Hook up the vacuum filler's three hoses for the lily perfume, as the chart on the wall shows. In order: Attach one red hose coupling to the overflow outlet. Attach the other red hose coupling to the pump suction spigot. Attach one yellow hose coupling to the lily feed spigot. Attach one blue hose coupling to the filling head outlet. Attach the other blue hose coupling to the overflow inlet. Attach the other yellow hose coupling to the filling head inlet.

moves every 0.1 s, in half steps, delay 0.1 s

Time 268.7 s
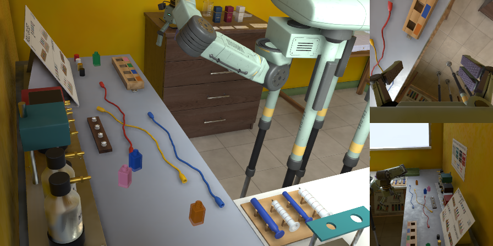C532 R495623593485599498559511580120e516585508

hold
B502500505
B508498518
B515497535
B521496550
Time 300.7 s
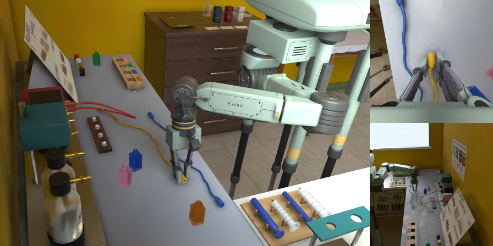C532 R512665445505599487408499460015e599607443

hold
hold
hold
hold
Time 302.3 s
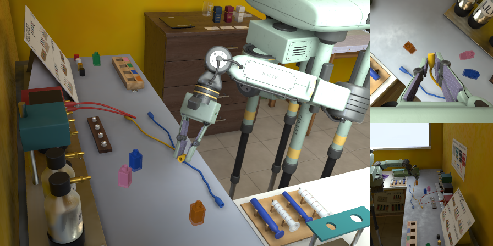C532 R507629423469581450416503555015e615602452

R447410413461546485500
R447414417463544484500
R439424425470542480500
R429442442482538477500
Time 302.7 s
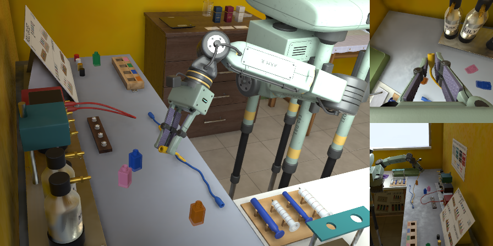C532 R496612406463573443439527575015e606595450

R415474469504532471500
R407504498525524467500
R405534528542516469500
R412548546551510470500
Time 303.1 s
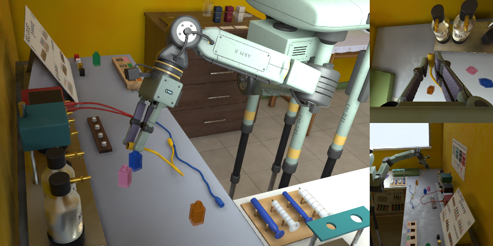C532 R479613406471588462457524587015e580590446

R422550548549506474500
R436542540543504477500
R450530524529502484500
R460518511515500491500
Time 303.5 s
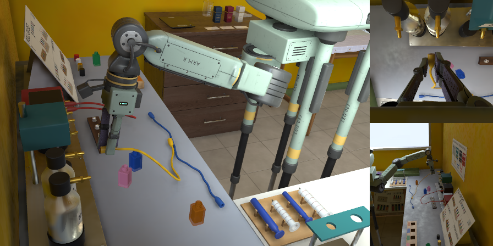C532 R464622414487599493463501593015e554592447

R473508501505500498500
R484502497
R491498496
hold
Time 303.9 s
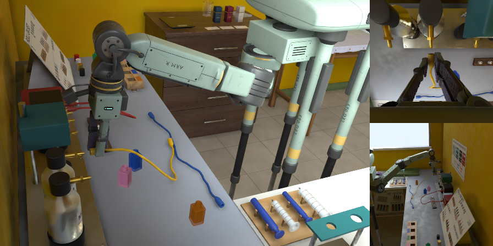C532 R461623414487599495463500593015e548593448

R499500497
hold
hold
hold
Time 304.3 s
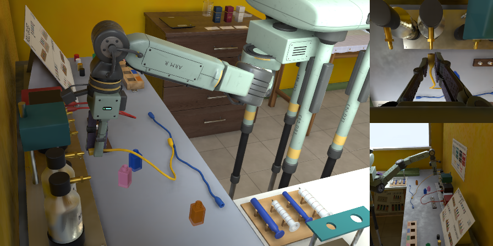C532 R460623413487599495463500593015e547593448

R495500498
R490500493501502498500
R488500492
R491500496
R491500496
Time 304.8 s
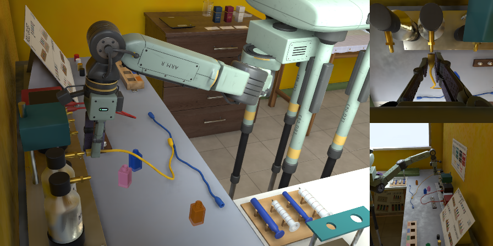C532 R458623412488599495464500593015e544593449

R488500497
R487500494
R485500494
R484500493
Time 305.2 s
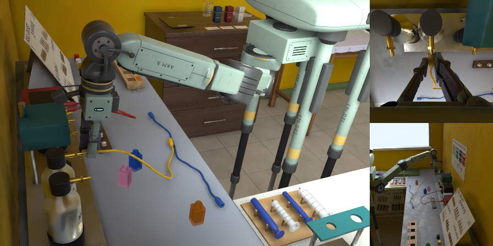C532 R457623412488599496464500593015e540593451

R482502492
R482502492
R480502491
hold
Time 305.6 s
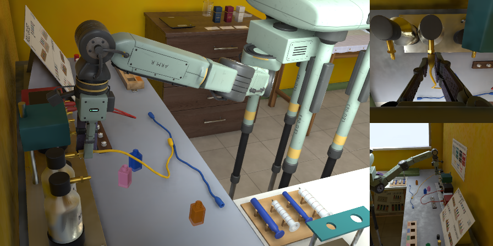C532 R454623411489599496464500593015e536593453

hold
R493502495
R499502497
R503502499
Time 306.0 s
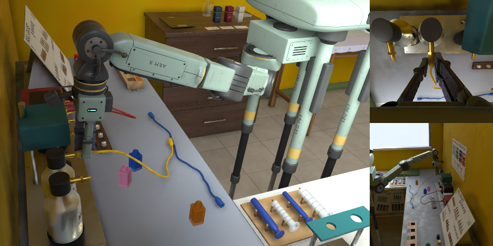C532 R454623411489599496464500593015e537593452

hold
R503500499
hold
hold
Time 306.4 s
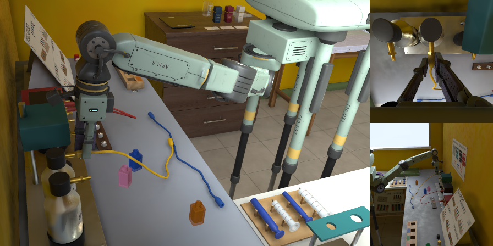C532 R454623411487599495464500593015e538593451

R502500501500500500515
hold
hold
hold
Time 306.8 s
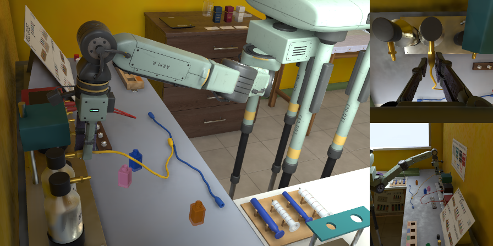C532 R455623411487599495464500593026e539593451

R500500500
hold
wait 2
R507478503499498502500
R517458505497496503500
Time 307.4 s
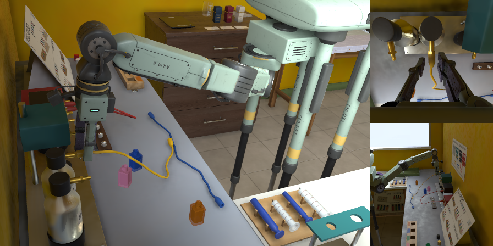C532 R455622411487599495463500593030e539592451

R530454507489490510500
R536470507481482518500
R543488506474472528500e630496468
R549498509469468535503e640512470
